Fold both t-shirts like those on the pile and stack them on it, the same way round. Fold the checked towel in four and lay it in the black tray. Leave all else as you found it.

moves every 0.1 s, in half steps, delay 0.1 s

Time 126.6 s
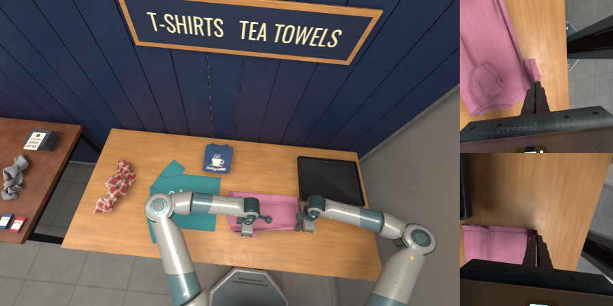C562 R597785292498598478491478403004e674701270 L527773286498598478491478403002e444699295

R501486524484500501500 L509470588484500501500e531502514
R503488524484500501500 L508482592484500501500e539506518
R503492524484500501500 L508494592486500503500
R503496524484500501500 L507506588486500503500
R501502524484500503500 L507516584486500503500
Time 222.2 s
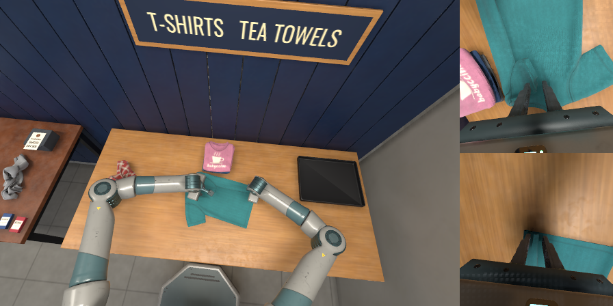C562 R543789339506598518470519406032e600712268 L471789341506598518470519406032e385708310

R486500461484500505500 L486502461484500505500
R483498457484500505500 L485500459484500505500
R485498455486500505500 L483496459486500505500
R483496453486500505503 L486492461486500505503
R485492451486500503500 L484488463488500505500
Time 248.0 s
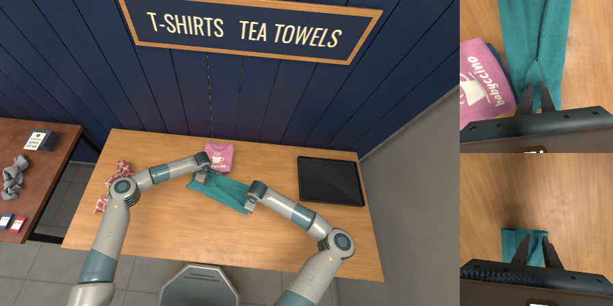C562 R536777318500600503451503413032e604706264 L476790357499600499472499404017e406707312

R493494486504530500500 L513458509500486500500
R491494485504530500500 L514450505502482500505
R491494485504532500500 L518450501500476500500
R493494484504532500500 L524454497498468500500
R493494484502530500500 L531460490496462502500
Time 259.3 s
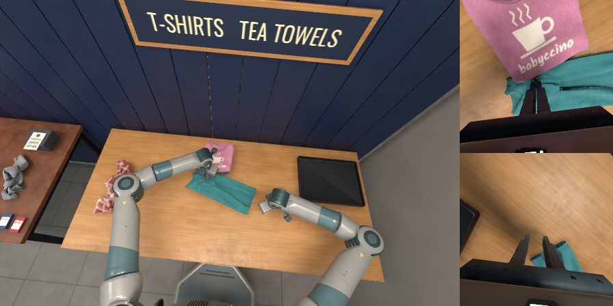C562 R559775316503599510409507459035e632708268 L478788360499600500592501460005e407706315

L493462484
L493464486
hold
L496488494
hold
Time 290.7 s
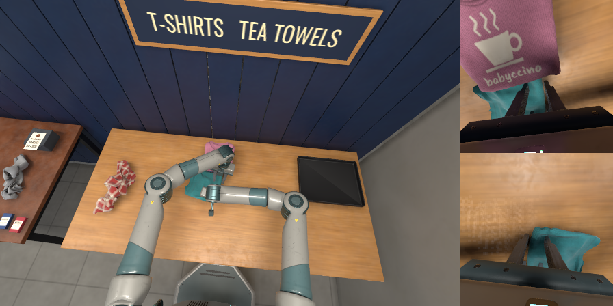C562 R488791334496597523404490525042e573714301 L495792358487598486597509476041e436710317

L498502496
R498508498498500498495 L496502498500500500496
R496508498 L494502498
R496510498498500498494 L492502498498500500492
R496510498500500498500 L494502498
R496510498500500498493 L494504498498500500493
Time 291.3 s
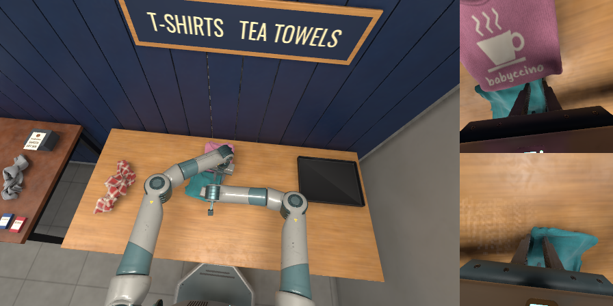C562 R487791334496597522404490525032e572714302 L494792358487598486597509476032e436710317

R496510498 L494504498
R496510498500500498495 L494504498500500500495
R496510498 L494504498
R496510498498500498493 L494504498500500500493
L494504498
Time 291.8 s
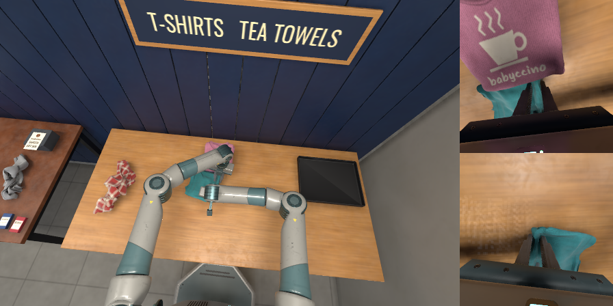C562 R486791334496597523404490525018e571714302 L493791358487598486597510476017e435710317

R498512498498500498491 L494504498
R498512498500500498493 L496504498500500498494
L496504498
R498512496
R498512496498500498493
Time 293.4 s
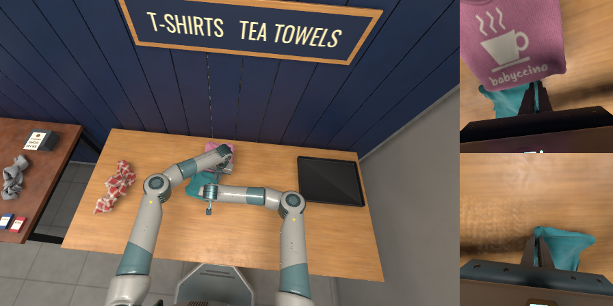C562 R486791335497597523404491525009e570714302 L492791358487598485596509475009e435710317

hold
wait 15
R496500492 L494494494500500498500
R493488488498500496500 L491480491500500496500
R489474485498500494500e479476509 L487468487
R485462483498500494500 L487456485498500494500e466476502
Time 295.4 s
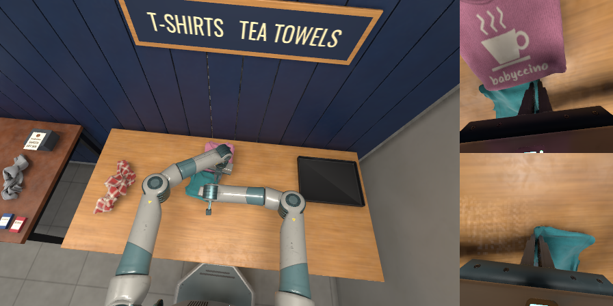C562 R486790334497597522404492525008e570713302 L492791358488598485596508475009e433709317

R483450481500498494500 L483446483498498494500
R481442481500498494500 L483438481498498494500
R477434479 L479434479498498496500
R473430478498498496500 L477430477498498496500
R473426478498498496500 L473426478498498496500
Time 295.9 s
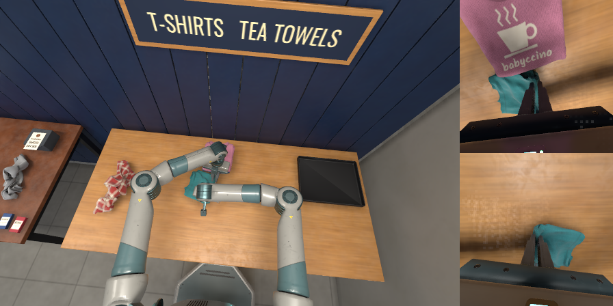C562 R482780331501598522403496524008e564704305 L488779355492598485597504476009e422702318

R475422478498498494500 L475422478498498496500
R479422479 L477422479498498496500
R485422481498498494500 L479422481498498496500
R491424485498494496500 L483424485498494496500
R497424488498488496500 L487424489498488496500
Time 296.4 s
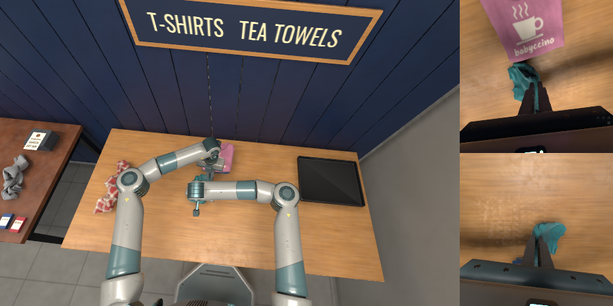C562 R477766327504598521403499523008e559697306 L483766351495599484597501477009e415695317

R503422490500484496500 L491422489500484496500
R507422490500482496500 L491422491500482496500
R509422489500482494500 L493420490500482494500
R509426489500482494500 L494424492498482494500
R511432491500482494500 L494432492498480496500
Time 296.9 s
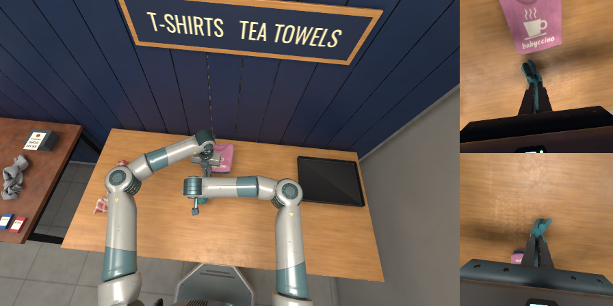C562 R478749325505598521401503512007e559684305 L481749349501599483599497488009e408687316

R512440493500480496500 L494440494500480496500
R514450495500476494500 L494450496500476494500
R516456499502470492500 L494456498502470492500
R518462503503464490500 L494462500501464490500
R520466507503462490500 L494464502503462488500
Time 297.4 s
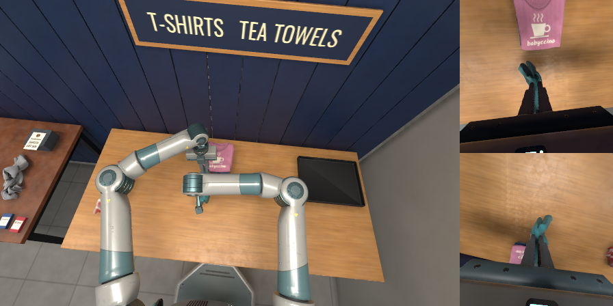C562 R480738325506597522400507495007e560677304 L479738349508598484600493505009e402682314

R525468511503462490500 L494466506503462488500
R529468514503462490500 L494468506505462490500
R531470518503462488500 L496470508503462490500
R531472520505462488500 L496472508503462490500
R531474522505462488500 L497474510503462490500
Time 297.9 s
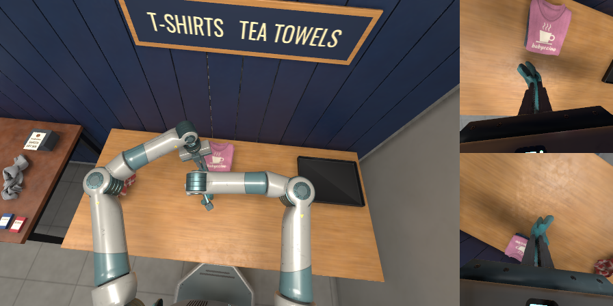C562 R485732328507596526406515469007e565673303 L478731351519598490594485530009e395681311

R534478524505464490500 L497478510505462488500
R532480526503462490500 L499480510505462488500
R532482526503462490500 L499480512503462488500
R528482528503462490500 L501482510503462490500
R526484528505462490500 L501484512503462490500
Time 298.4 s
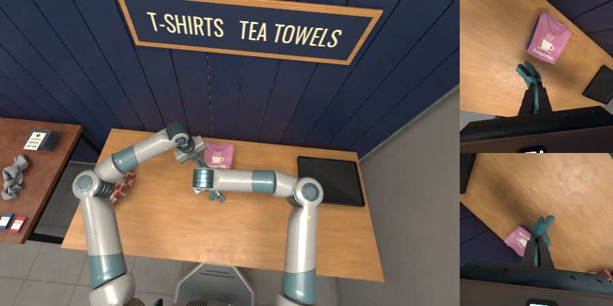C562 R491728333507595531419524446007e571671301 L477727353528596499581476553008e388680308

R524486529507462490500 L503486510507462492500
R524486531511462491500 L503486512509462491500
R522488533514462493500 L503486512512462493500
R520488535514462495500 L503488514514462493500e479488487
R520490539514464493500 L503488516514462493500
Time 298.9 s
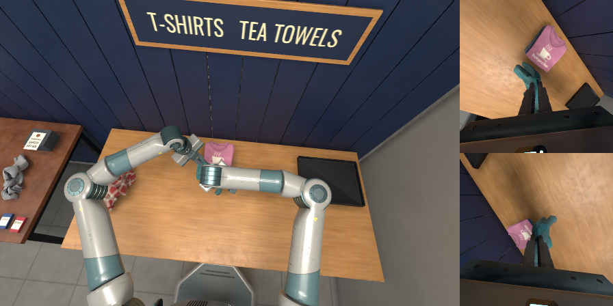C562 R495725339505593537436531430007e575670300 L477725356532594511565470570008e384679306

R521490541512464493500 L503488516514462493500
R521490543514464493500 L503490516512462493500
R519490545514462495500 L503490518514462493500
R519490547514462495500 L503492518514462493500
R519492549514462493500 L505490518514462493500
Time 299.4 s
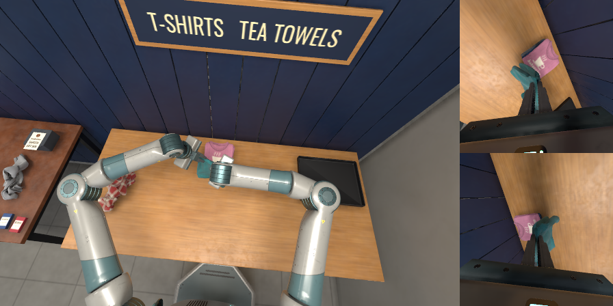C562 R499724349497588547459541419007e584671298 L477723360531590530540459582008e381677304

R517492551514462493500 L505492520514462493500
R517494555514462493500 L505492520514462493500
R518494557514462495500 L505496522514462493500
R517496555514464495500 L503496520512464493500
R512496539510474495500 L503498514508474496500
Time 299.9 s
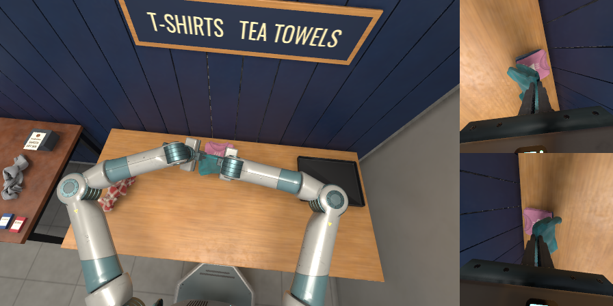C562 R502723359489585552481549415007e590674297 L478722364526586544518450585008e382676304

R507498520506486498500
hold
hold
L500496498
hold
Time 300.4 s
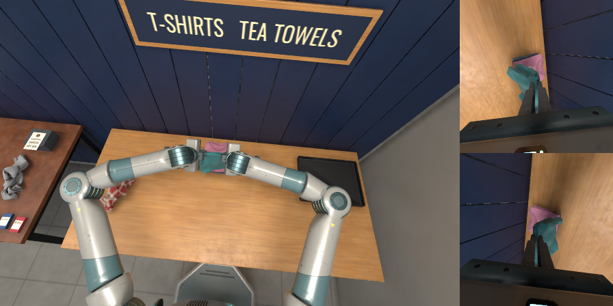C562 R503723364484583554492553416007e592675296 L478722366523584550508447585008e383676305

hold
hold
hold
hold
hold
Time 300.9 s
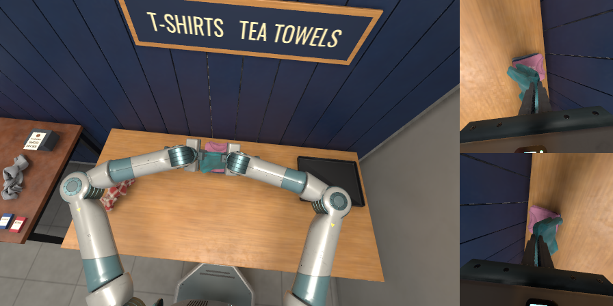C562 R503723364484583554492553416007e592676296 L479722366523584550508447585008e383676305

hold
hold
hold
hold
hold
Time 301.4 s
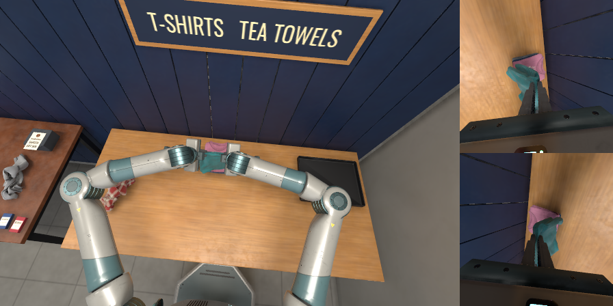C562 R503723364484583554492553416007e592676296 L479722366523584550508447585008e383676305

hold
hold
hold
hold
hold
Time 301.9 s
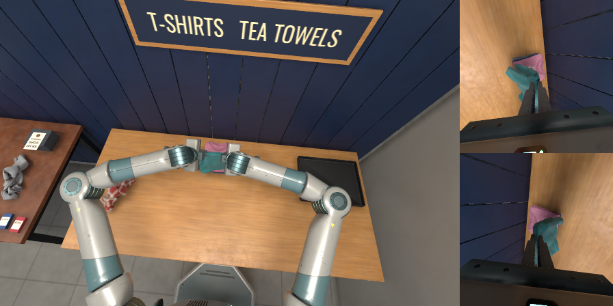C562 R503723364484583554492553416007e592675296 L479722366523584550508447585008e383676305

hold
hold
hold
hold
hold
hold
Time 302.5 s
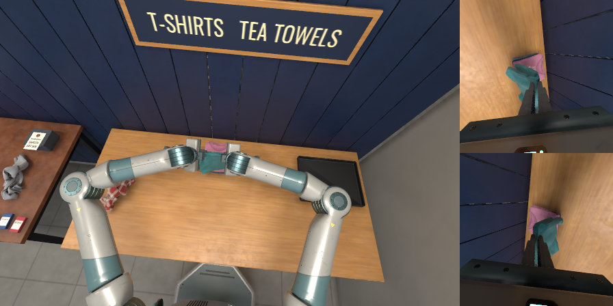C562 R503723364484583554492553416007e592676296 L479722366523584550508447585008e383676305

R500498504 L500498502502500500500
R504498528504500500500e490502505 L504498528504500500500
R506498558506500500500e484504507 L506498558508500500500
R509498582510500499500 L509498582510500499500
R512498591510500499500 L510500592510498499500e535510518
R512498591512500499500 L510498592512498499500e535510518
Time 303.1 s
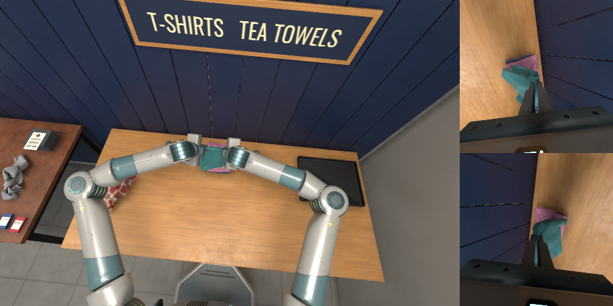C562 R504723375484581557492556418007e589676297 L480722378523582553508444582008e387677307

R511496587512500499500 L509496590512498499500e537508518
R509496586514500499500 L509494586514500499500
R511498585514500497500 L507496584514500499500
R509502586512500497500 L507500584512500499500
R509504588512500499500 L507504586512500499500
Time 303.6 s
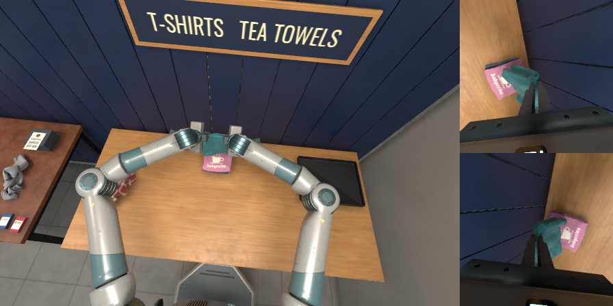C562 R506723394485577563493562422007e584679300 L481722395523577559507438578008e394679311

R511508587512500499500 L509508590512500499500
R511514587512500499500 L509512588512500499500
R511518583512500499500 L509518584512498497500
R509522578510500499500 L507520578512498497500e549524517
R508522564512500499500 L506522566512498499500
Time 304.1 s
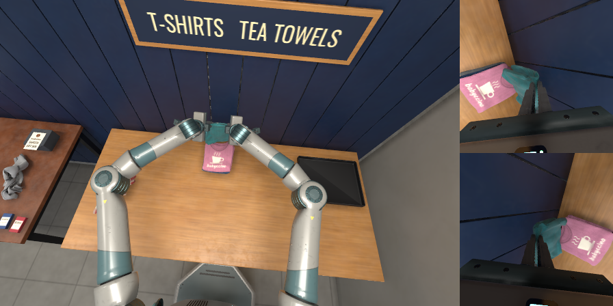C562 R508726411485572567493567426007e575683303 L483726413524573564507433574008e403684314

R507524550510500499500 L505524552510500499500
R506526536 L506524536508500500500
R506526526 L504524526
R503530518 L503526518
R503532512 L501530512
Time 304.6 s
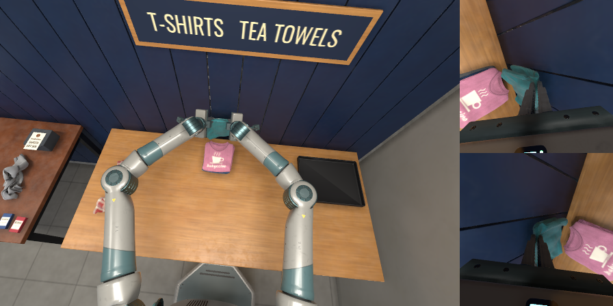C562 R508732420485570570493570429007e570688304 L484731422524570567507430571008e408688316

R502534508 L500534508
R502532504 L500532504
R502524500 L500524502
R502512498502500500500
hold
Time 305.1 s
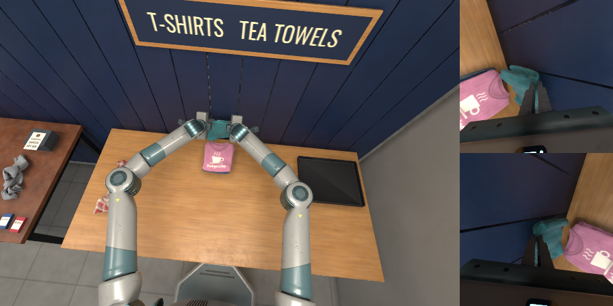C562 R508738421485569570493570429007e569692304 L484738424524570567507430571008e409691316

hold
hold
hold
hold
L500496496
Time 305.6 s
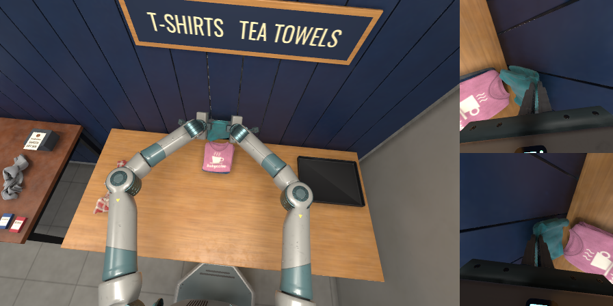C562 R509738421485569571493571430007e569692304 L484738424524570567507430571008e409691316

hold
hold
hold
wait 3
R502506496 L500508496
R502516494 L500516494
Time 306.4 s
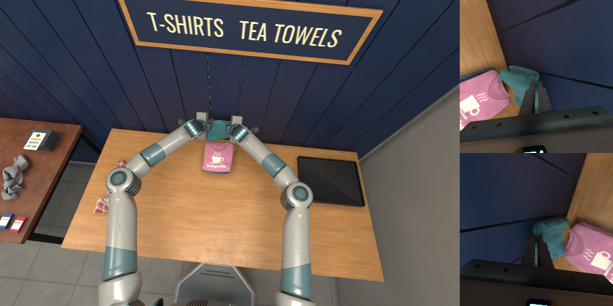C562 R509738421485569571493571430007e569692304 L484737424524570567507430571008e409691316

R501524490 L499524490
R499524488 L499524488
R499522482 L499520482
R499518476 L497518476
R500516470 L496514470
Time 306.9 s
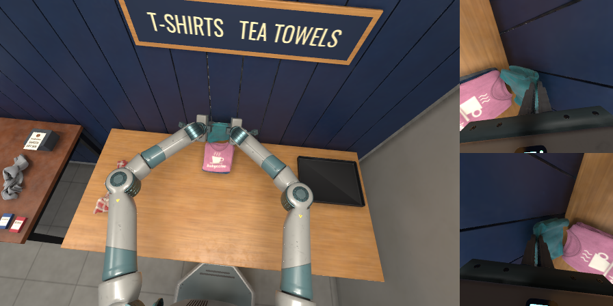C562 R508742420485569571493571430007e570694304 L484742422524570567507430571008e407694316

R500512464 L498514464
R500512460 L498512460
R497512454 L497512456e473504492
R497512452 L495512452
R497514448 L495512448
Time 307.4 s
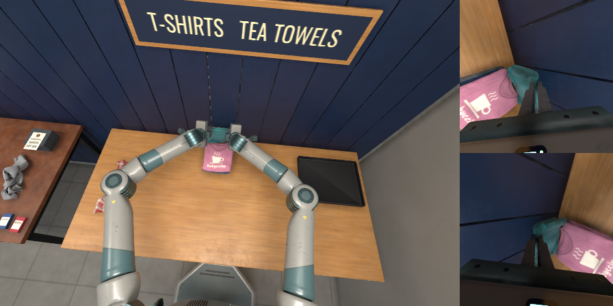C562 R508745414485569571493571430007e576696303 L483745416524570568507429571008e402695314

R495514448 L495514448
R497518450 L495518448
R497520450e518508495 L495520450
R497524450e518506495 L497522450
R497526450e516510495 L495524450
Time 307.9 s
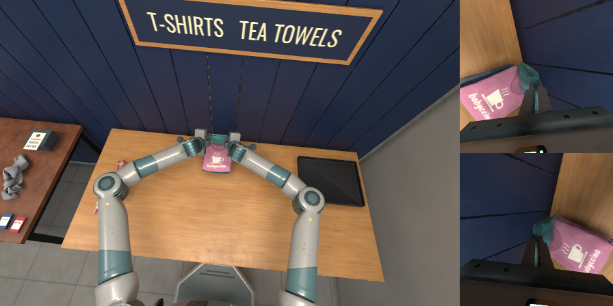C562 R507749403485569571493571430007e583697301 L482749405524570568506429570008e394697312

R497530448 L497528448
R497528450 L497528450
R497530450 L497530450e483536491
R497532450 L497534448e483550489
R497536450 L497536450e481564485
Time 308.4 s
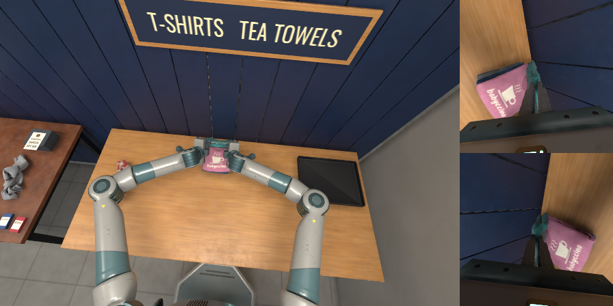C562 R506755393485569571493571430007e588701299 L481755395524570568507429571008e389702309

R497536450 L495536452e481566483
R497536452 L495536452e487562485
R497534454 L495534454e487560483
R495534456 L495532456e491562483
R497530458 L496530460e491556483
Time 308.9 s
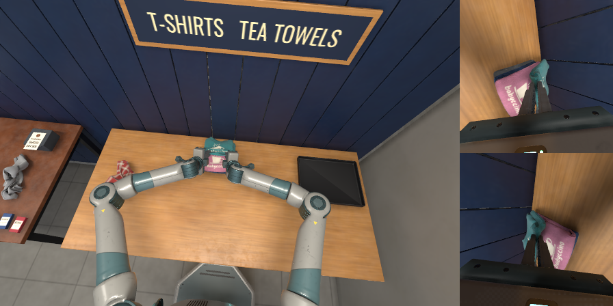C562 R505762385485569571493571430007e590705298 L480762387524570567506430571008e386712307

R498530462 L496530462e493554482
R498528464 L498526464e495554482
R498526466 L498524466e497548484
R498522470 L498522470e499542486
R498518472 L498520472e497536486
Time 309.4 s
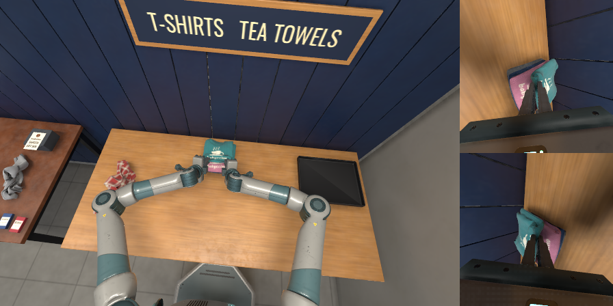C562 R504769377485569571493571430007e592710296 L479769379524570567506430571008e384725302

R499516476 L499516476e499536486
R499514478 L499514478e501534488
Le502524492
hold
R502500496 L500500496
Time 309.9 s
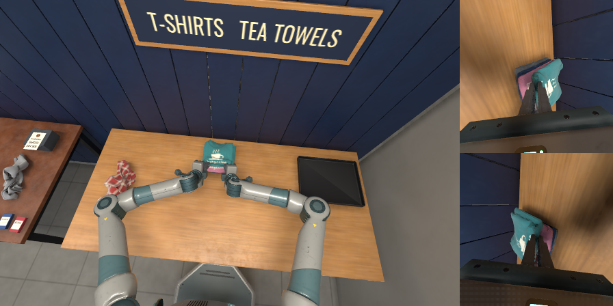C562 R504772373485569571493571430007e593712296 L479772375524570567506430571008e383730300

hold
R502498498
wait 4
R500496498
hold
hold
R500498498 L498498498
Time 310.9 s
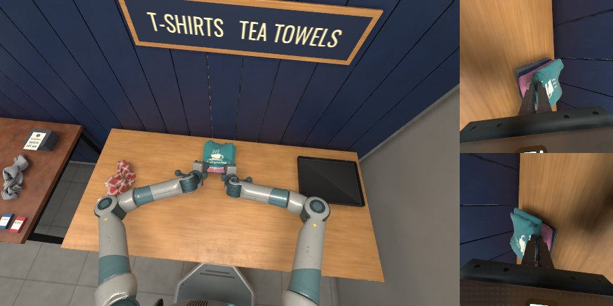C562 R504772373485569571493571430007e593712296 L479772375524570567506429571008e383730300

R498500496500500498517 L496498496500500500516
hold
R498498496
R500494496 L500496496
R500494494 L502494494
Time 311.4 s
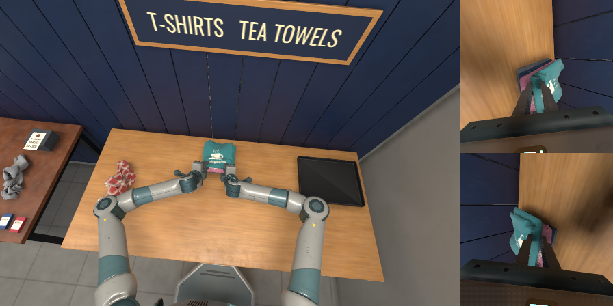C562 R503772373486569571494571430024e592712296 L478772375524570567506430571024e383730300

R499494488494500502500 L501494488494500500500
R499494482488500503500 L501492482490500501500
R498492474484500503500 L498492472484500503500
R498492466482500501500 L498492466482500503500
R498492460482500501500 L498490460482500503500
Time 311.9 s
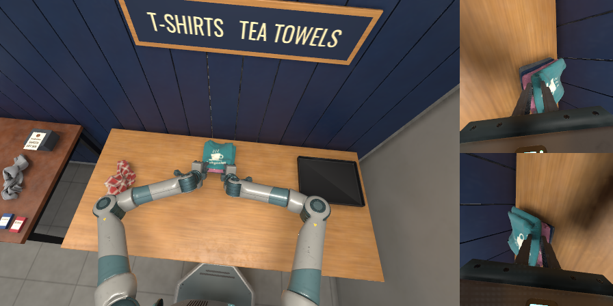C562 R503771369485574566493565425024e593710296 L478771371523575562507435575024e383729300

R495490458480500501500 L498488460480500501500
R498484460476500501500 L496484460476500501500
R496478460472500502500 L496478462472500504500
R496468460468500504500 L498470460468500504500e511458519
R496464460468500504500 L500462462468500504500
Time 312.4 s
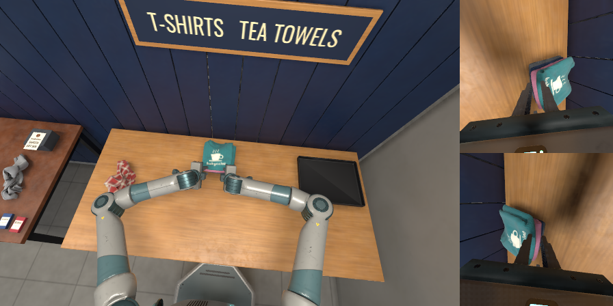C562 R502769362484583554492554416024e593706297 L477769364522583551508446584024e383725301

R498468472476500503500 L498470470476500501500
L499480482486500501500
L500492492
hold
hold
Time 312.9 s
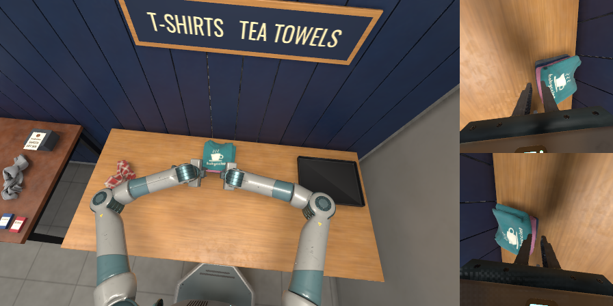C562 R502765358483589543491542410024e592701297 L477765360521589540508458590024e384719304

hold
hold
R505482484496502496503 L489486481496512508503
R510468471492502493504 L476474463495524514505
R514456461487504491500 L465464450493534520500
R514454459485504489500 L461462446491538523500
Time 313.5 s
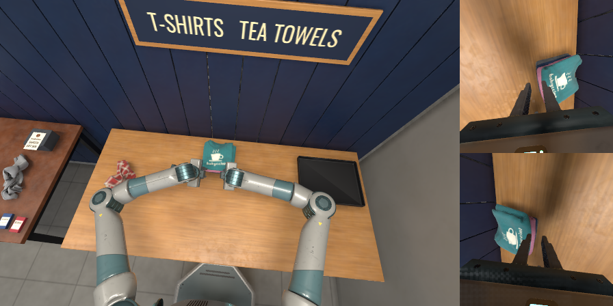C562 R503762356485590541492540409028e592698298 L475763357520591537517460590029e382716304

R514454459485504489500 L463462446491538525500
R512458461485504489504e486456505 L465464448489538525503
R512460463485504489500 L465468446489538525500
R510462463485504489500 L465470448489538525500
R508464465485504489500 L467474446491540523500
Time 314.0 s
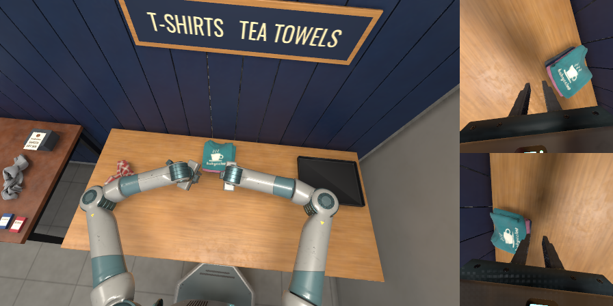C562 R505755349492594533492533406032e590691298 L468756348514595528543469585032e380709304

R506466466485504489504 L469478448491540523504
R504470468485504491500 L471484448491538523500
R502474468485504491500 L473488450491538523500e502470504
R502476470486504493500 L475494449491538519500e494480498
R500478470488502497500 L477496449491540513500e486488493
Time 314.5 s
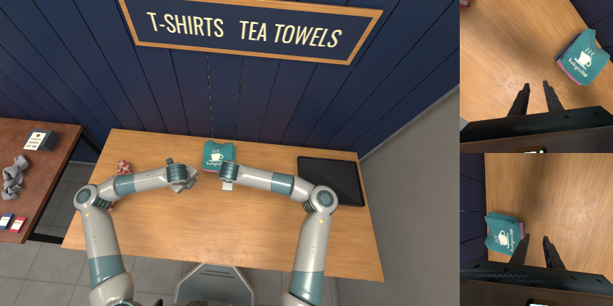C562 R506748342501597523491523403036e586684299 L461752337504598519571484569036e378702304

R498480472488500499500 L477498447491542509500e477494487
R498482472488500501500 L477498447492542506500
R498482474488500501500 L477498449492542504500
R498484474490500501500 L479498451492542504500
R496484474490500501500 L479498451490542505500
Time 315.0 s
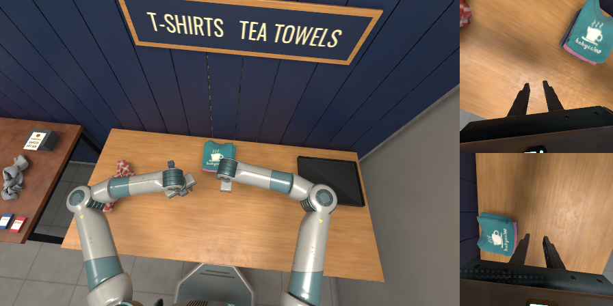C562 R506745337501599515491515402036e585682300 L456752328503599513587491548036e373701301

R497486476490500501500 L481500451490542505500
R495486476490500503500 L481500451490542505500
R495488478490500503500 L483500451492542504500
R493490478488500501500 L483500451492542504500
R493492478488500501500 L485502451492542504500
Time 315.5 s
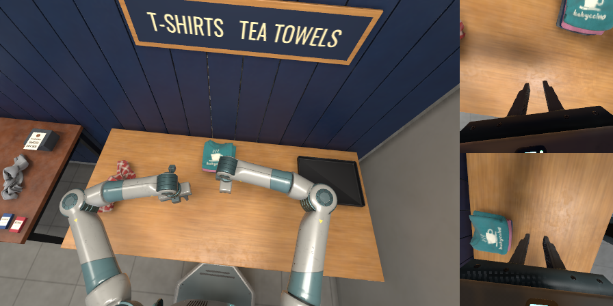C562 R504742333501600508491508401036e584681300 L452753318502600506598496521036e369701298

R491494479488500501500 L485502453492542504500
R491494481490500501500 L487504455492540504500
R493496486 L492502468494530504500
L497500480496516502500
hold
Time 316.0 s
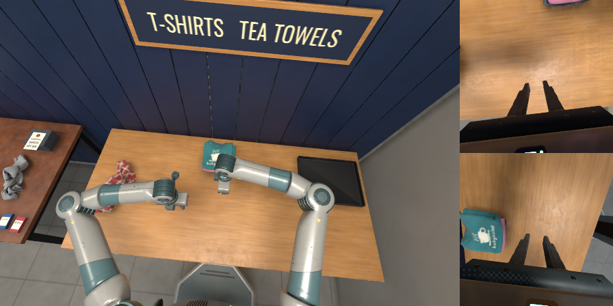C562 R502741329500600500491500400036e582681300 L449753309500600501600500492036e367702296

hold
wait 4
R504500496 L504500500
hold
hold
hold
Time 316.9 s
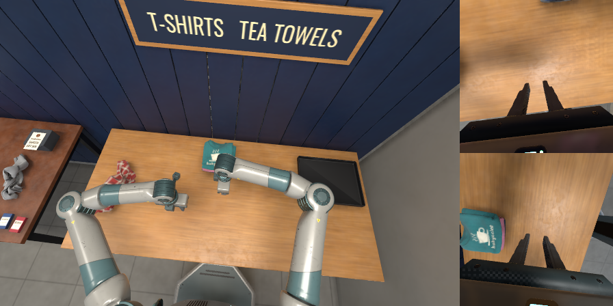C562 R503741329500600500491500400036e582681300 L449754309500600500600500491036e367702296

hold
B500502500
B500508500
R500498498 B499517500
B498526500
R494498498500500500500 B498535500
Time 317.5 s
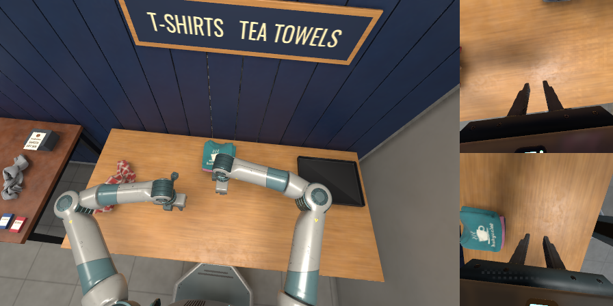C562 R498741329500600500491500400036e576681301 L444754309500600500600500491036e361702297

B498544500
B497551500
L498498498 B497558501
B496563501
B496568500
